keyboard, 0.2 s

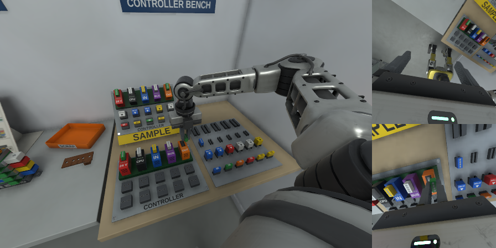R -2 376 390, 1 100 0, 95 -1 30, 13. L -331 1 76, 0 100 0, 81 0 58, 110. Base. Head -36 38. Camera 473, 0 62 78, 100 0 0

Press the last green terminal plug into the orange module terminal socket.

R> a9 f5 s4 x13
